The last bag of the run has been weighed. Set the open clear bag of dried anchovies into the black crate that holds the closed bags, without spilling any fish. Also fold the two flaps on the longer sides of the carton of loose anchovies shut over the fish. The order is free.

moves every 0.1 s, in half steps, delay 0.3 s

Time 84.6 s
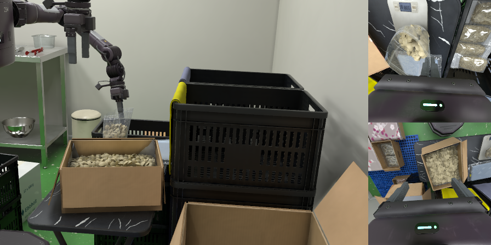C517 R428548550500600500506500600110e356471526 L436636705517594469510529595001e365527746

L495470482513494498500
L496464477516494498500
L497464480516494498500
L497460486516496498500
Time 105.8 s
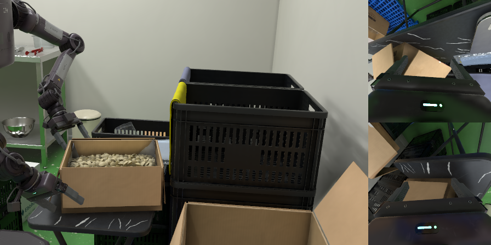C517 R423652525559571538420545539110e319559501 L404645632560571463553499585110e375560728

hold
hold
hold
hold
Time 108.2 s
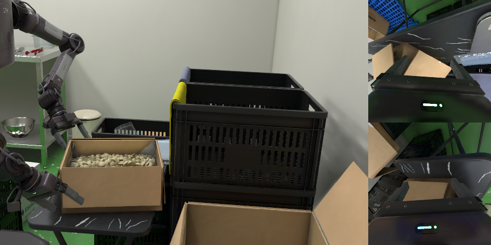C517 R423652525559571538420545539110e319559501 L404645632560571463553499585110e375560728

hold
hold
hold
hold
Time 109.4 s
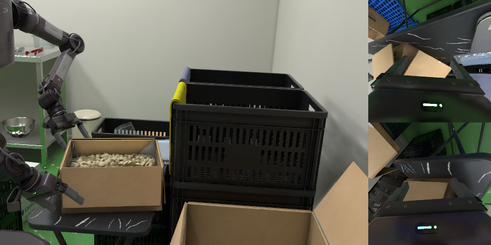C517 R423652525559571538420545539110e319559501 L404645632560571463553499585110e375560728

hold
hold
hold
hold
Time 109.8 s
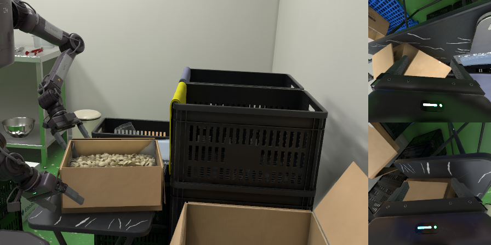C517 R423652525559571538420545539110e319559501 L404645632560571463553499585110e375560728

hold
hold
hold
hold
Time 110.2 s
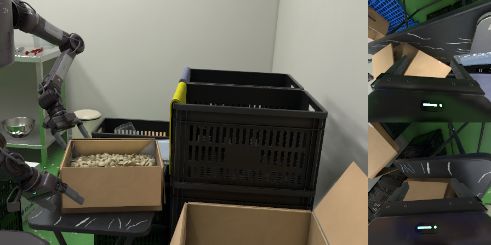C517 R423652525559571538420545539110e319559501 L404645632560571463553499585110e375560728

hold
hold
hold
hold
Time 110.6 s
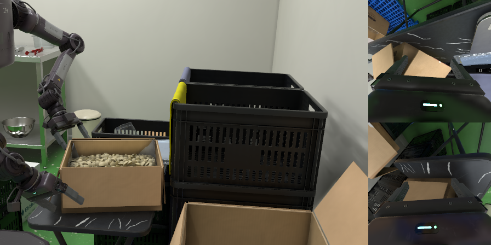C517 R423652525559571538420545539110e319559501 L404645632560571463553499585110e375560728

hold
hold
hold
hold
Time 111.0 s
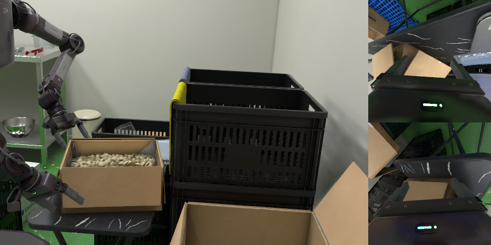C517 R423652525559571538420545539110e319559501 L404645632560571463553499585110e375560728

hold
hold
hold
hold
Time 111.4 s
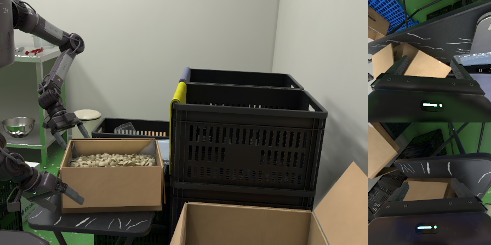C517 R423652525559571538420545539110e319559501 L404645632560571463553499585110e375560728

hold
hold
hold
hold
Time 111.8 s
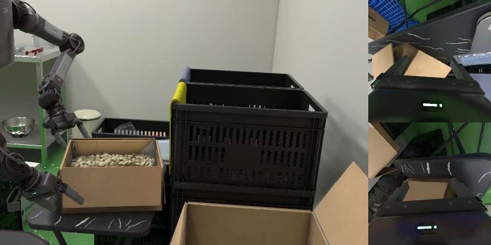C517 R423652525559571538420545539110e319559501 L404645632560571463553499585110e375560728

hold
hold
hold
hold
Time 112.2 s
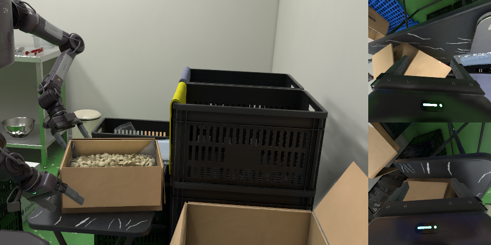C517 R423652525559571538420545539110e319559501 L404645632560571463553499585110e375560728

hold
hold
hold
hold
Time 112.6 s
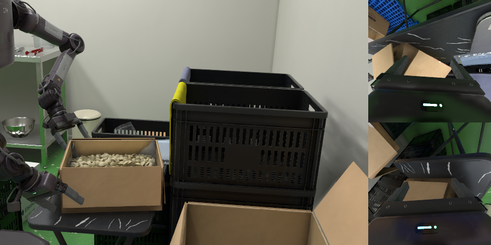C517 R423652525559571538420545539110e319559501 L404645632560571463553499585110e375560728

hold
hold
hold
hold
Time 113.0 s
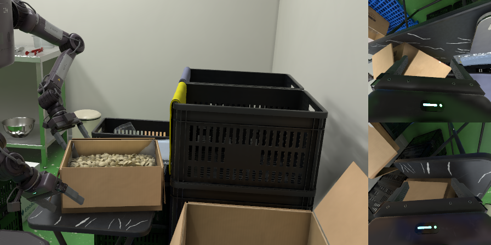C517 R423652525559571538420545539110e319559501 L404645632560571463553499585110e375560728

hold
hold
hold
hold
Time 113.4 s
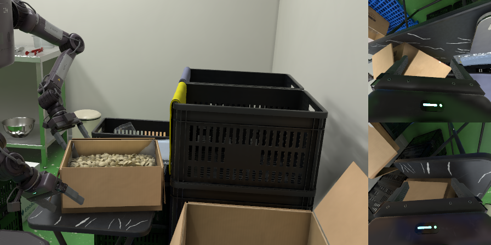C517 R423652525559571538420545539110e319559501 L404645632560571463553499585110e375560728

hold
hold
hold
hold
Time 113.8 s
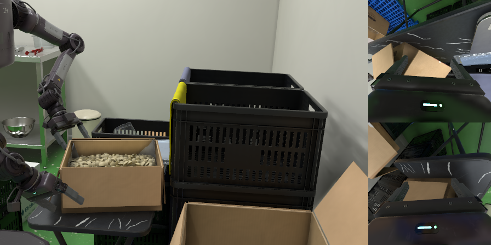C517 R423652525559571538420545539110e319559501 L404645632560571463553499585110e375560728

hold
hold
hold
hold
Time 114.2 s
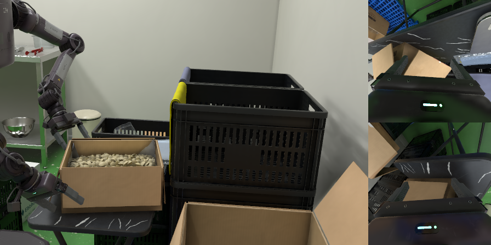C517 R423652525559571538420545539110e319559501 L404645632560571463553499585110e375560728

hold
hold
hold
hold
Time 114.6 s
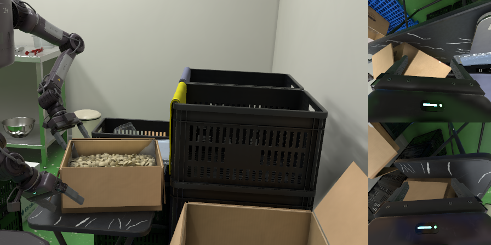C517 R423652525559571538420545539110e319559501 L404645632560571463553499585110e375560728

hold
hold
hold
hold
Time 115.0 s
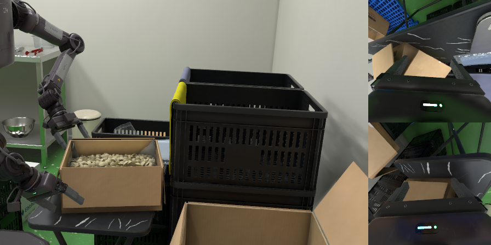C517 R423652525559571538420545539110e319559501 L404645632560571463553499585110e375560728

hold
hold
hold
hold
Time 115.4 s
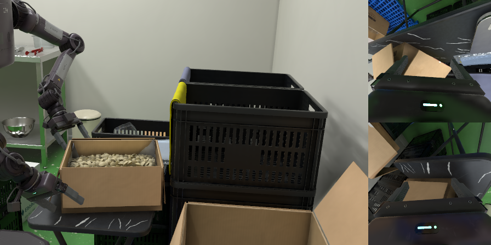C517 R423652525559571538420545539110e319559501 L404645632560571463553499585110e375560728

hold
hold
hold
hold
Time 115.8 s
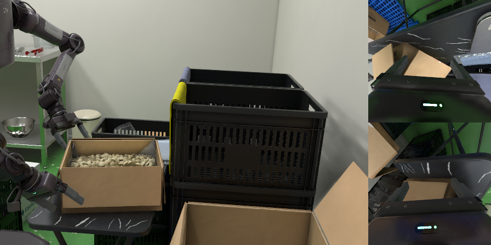C517 R423652525559571538420545539110e319559501 L404645632560571463553499585110e375560728

hold
hold
hold
hold
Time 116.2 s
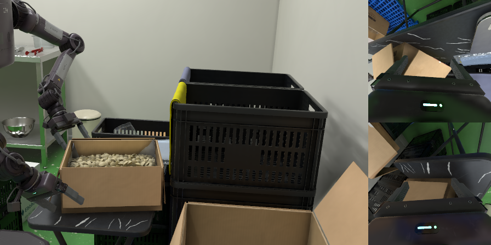C517 R423652525559571538420545539110e319559501 L404645632560571463553499585110e375560728

R508498518 L512516493
R518500533 L528532482
R524500528 L533540479
R523498513 L533540479
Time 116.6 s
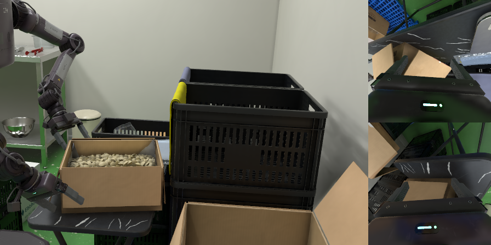C517 R423652525559571538420545539110e319559501 L404645632560571463553499585110e375560728

R511498505 L530538479
R509498503501502499500 L528530485e512514473
R504498490509508503500 L512496519e503486511
R503500476514518505500 L497456552e487460551
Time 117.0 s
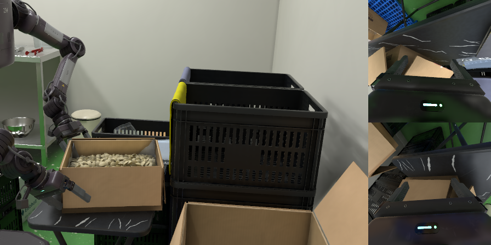C517 R427653529558572538419545539110e322563503 L411653628560571463553499585110e377564722

R502500469516522509500 L489432558e478448564
R500500470517522511500 L492420547e476444560
R499502472517522511500 L497414530e479448549
R495504476517522511500 L499410513500498500500e483454539
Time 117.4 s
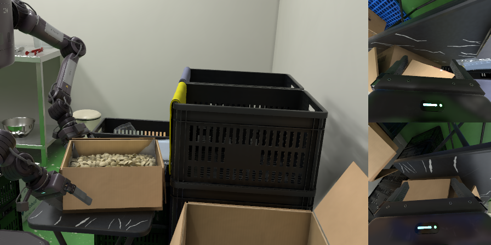C517 R428653527559571539421540546110e323564503 L414652631560571463553500585110e377562725

R492506476519522512500 L503408494e491464524
R492506476519522512500 L505408477e505470510
R494502478519522512500 L507414463e521480492
R494500475517522511500 L507422452
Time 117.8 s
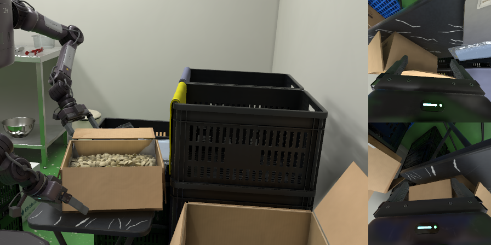C517 R428654521559571539427527563110e323565504 L413634638560571463553500585110e372550736

R492500473517522511500 L509430440501502499500
R491498478516522512500 L511440433503506497500
R484498493510514507500 L513460425507508496500e561528420
R479498511503504503500 L519482419507508496500e559530408
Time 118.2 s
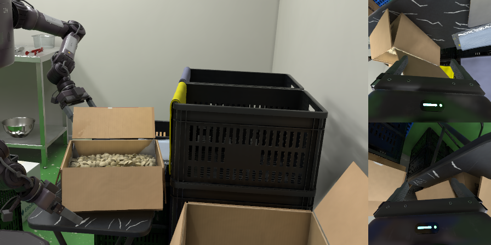C517 R427655515559570539437510577110e323566505 L415616630560571463553500585110e376546735

R491502519 L524506419507508496500e549524409
R509504522 L526526426507508496500e537516420
R518506525 L526542434507508496500e529508431
R518502516 L525552444507508496500e524504440
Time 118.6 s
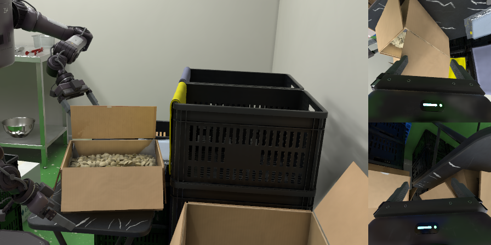C517 R424655513559571539445500584110e320566505 L418607613560571463557495582110e388552719

R515480481 L518550454e517504447
R511456447 L511542461e511508456
R508432439 L504532479e506504473
R507420452 L498524496
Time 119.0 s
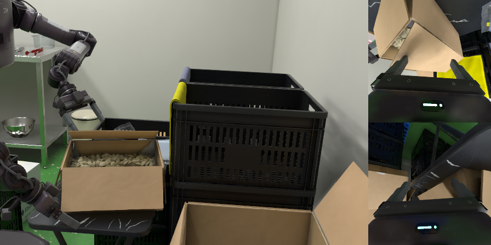C517 R427657517559571539445500584110e323568506 L424616598560571463562488578110e395554703

R503410470 L499512504
R501406487 L497498506
R499406507 L493468510
R495410526 L488436516
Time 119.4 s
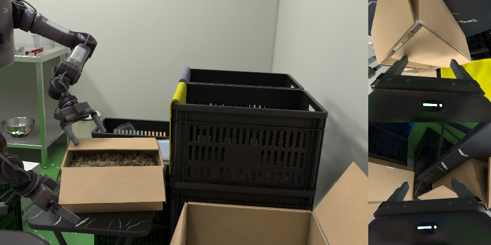C517 R429644505559571539445500583110e324561502 L426624592560571463562488578110e396555697

R493414543 L482422527e492502526
R490420554 L477422536e491504524
R488430565499498499500 L469424545e487510523
R488440574497496497500 L466432548e486514517
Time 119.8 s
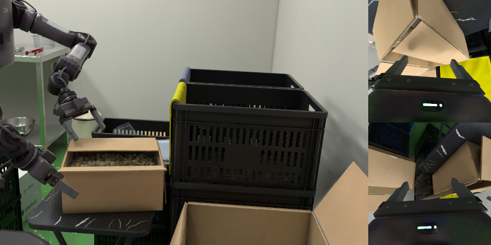C517 R429625506559571539445500583110e319550497 L425617594560571463562488577110e395556700

R488458582496494496500 L478458532
R492476588494492495500 L491486513
R497502591494490495500
R504522586494490495500
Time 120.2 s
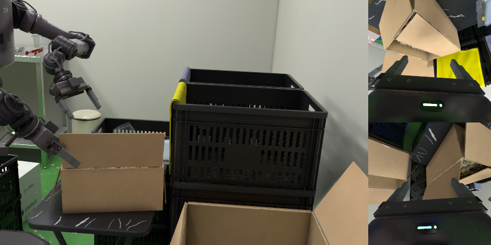C517 R428611517559571538444502583110e313545496 L420603601560571463562488577110e392557705

R507540578493490493500
R506550569493492496500 L499498501
R503550558497496497500
R501544545499498499500
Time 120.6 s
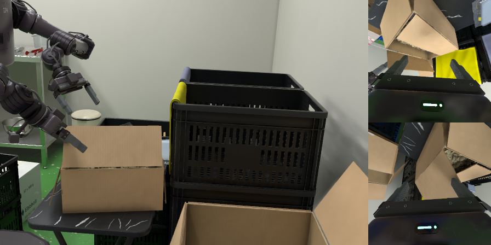C517 R428610538559571539439508579110e314547496 L418599604560571463562488577110e392558705

R499536527
R500524508
R497514500
hold
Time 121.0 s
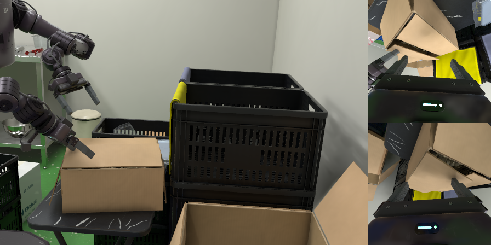C517 R429621551559571539436512576110e318557500 L418599604560571463562488577110e392558705

hold
hold
R497496500
R496468493
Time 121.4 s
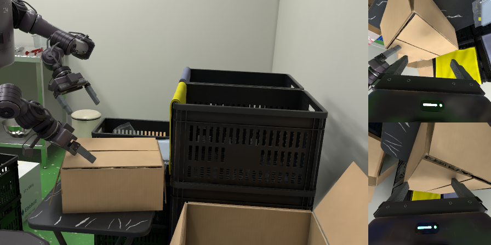C517 R430624552559571539436512576110e318559501 L418599604560571463562488578110e392558705

R492434485
R488420472
R483422462e484434476
R480426457e473466491
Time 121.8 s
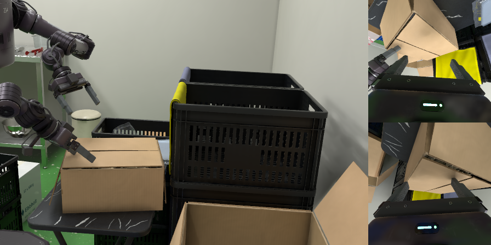C517 R430621551559571539436512576110e318558500 L418599604560571463562488577110e392558705

R480430451e466508507
R486454465e479516508
R494482489e496504502
hold
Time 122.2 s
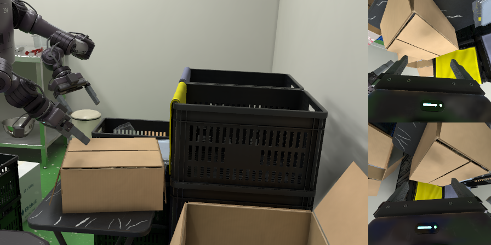C517 R427607544559571539436512576110e314546496 L418599604560571463562488577110e392558705

hold
hold
hold
R496498502
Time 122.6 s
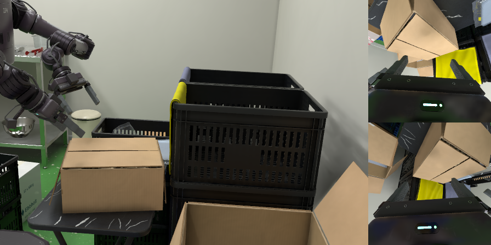C517 R425599538559571539436512576110e311548497 L418599604560571463562488577110e392558705

hold
R497498503
hold
hold
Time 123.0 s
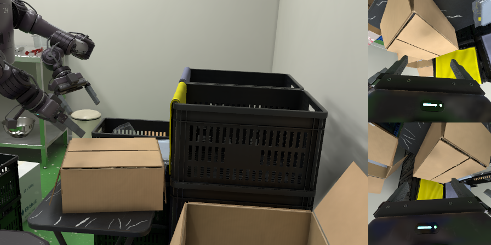C517 R425599538559571539436512576110e311548497 L418599604560571463562488578110e392558705

hold
hold
hold
hold
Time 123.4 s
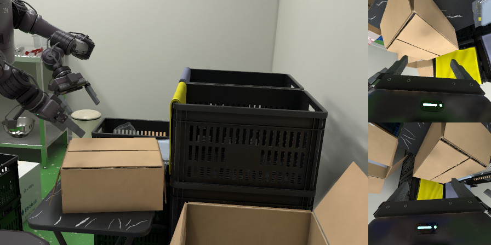C517 R425599538559571539436512576110e311548497 L418599604560571463562488577110e392558705

hold
hold
hold
hold
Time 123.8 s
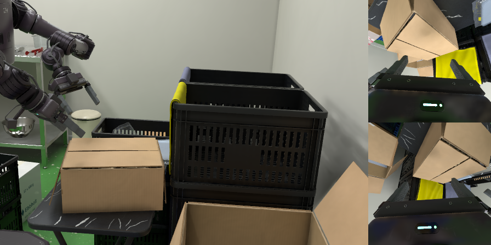C517 R425599538559571539436512576110e311548497 L418599604560571463562488577110e392558705

hold
hold
hold
hold
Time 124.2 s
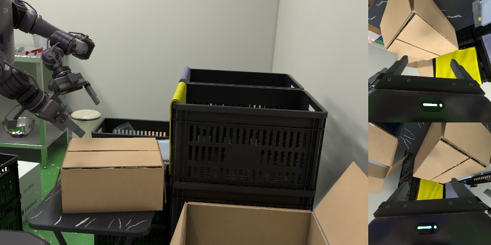C517 R425599538559571539436512576110e311548497 L418599604560571463562488577110e392558705

hold
hold
hold
hold
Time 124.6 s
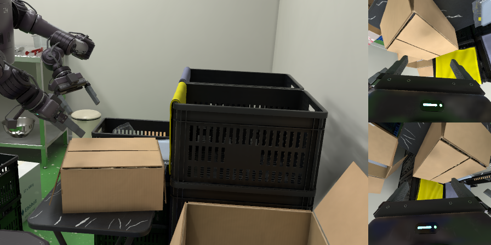C517 R425599538559571539436512576110e311548497 L418599604560571463562488577110e392558705

hold
hold
hold
hold
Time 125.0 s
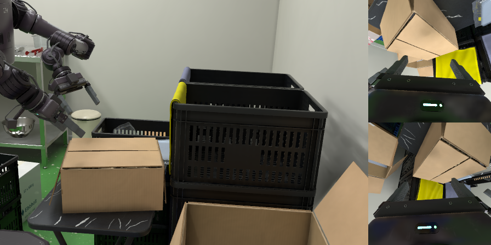C517 R425599538559571539436512576110e311548497 L418599604560571463562488577110e392558705

hold
hold
hold
hold
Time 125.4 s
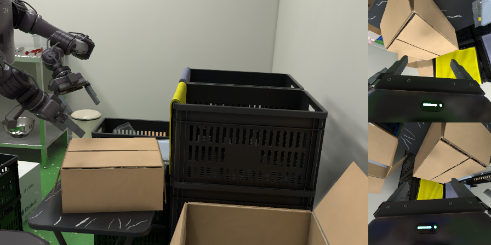C517 R425599538559571539436512576110e311548497 L418599604560571463562488577110e392558705

hold
hold
hold
hold
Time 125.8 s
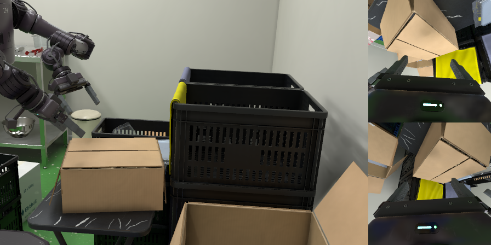C517 R425599538559571539436512576110e311548497 L418599604560571463562488577110e392558705

hold
hold
hold
hold
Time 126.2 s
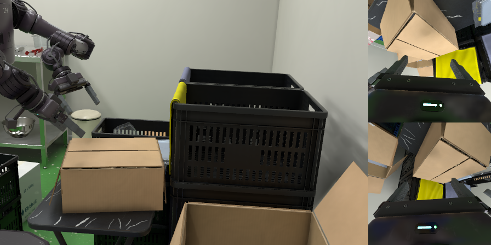C517 R425599538559571539436512576110e311548497 L418599604560571463562488577110e392558705

hold
hold
hold
hold
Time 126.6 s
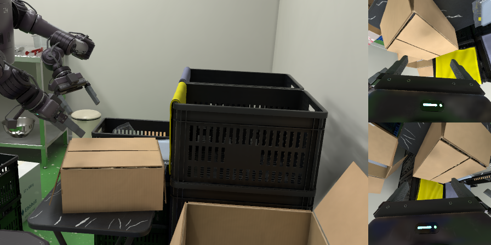C517 R425599538559571539436512576110e311548497 L418599604560571463562488577110e392558705

hold
hold
hold
hold
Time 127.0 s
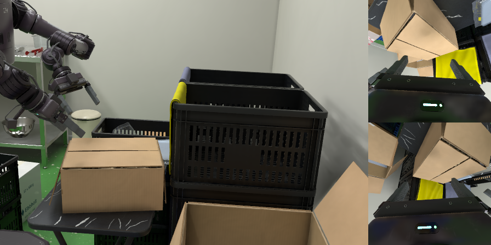C517 R425599538559571539436512576110e311548497 L418599604560571463562488577110e392558705

hold
hold
hold
hold
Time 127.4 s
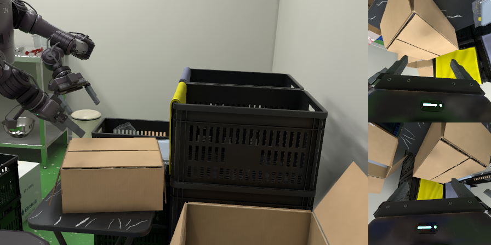C517 R425599538559571539436512576110e311548497 L418599604560571463562488577110e392558705

hold
hold
hold
hold
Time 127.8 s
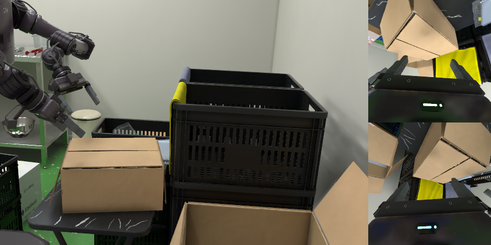C517 R425599538559571539436512576110e311548497 L418599604560571463562488577110e392558705

hold
hold
hold
hold
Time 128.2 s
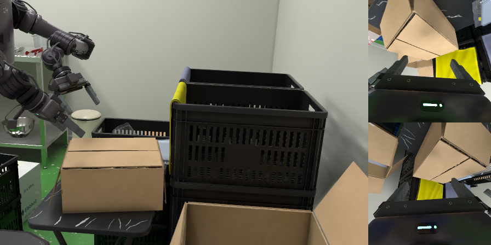C517 R425599538559571539436512576110e311548497 L418599604560571463562488577110e392558705

hold
hold
hold
hold
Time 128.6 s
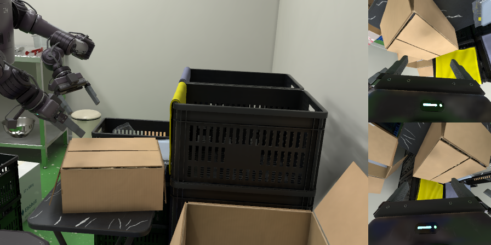C517 R425599538559571539436512576110e311548497 L418599604560571463562488577110e392558705

hold
hold
hold
hold
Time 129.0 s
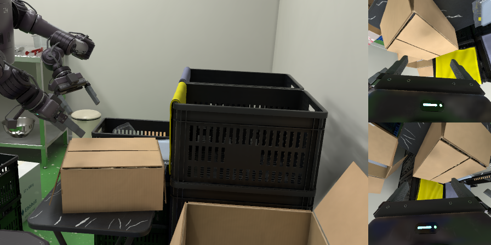C517 R425599538559571539436512576110e311548497 L418599604560571463562488577110e392558705

hold
hold
hold
hold
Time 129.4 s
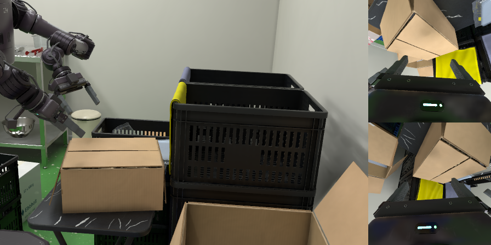C517 R425599538559571539436512576110e311548497 L418599604560571463562488577110e392558705

hold
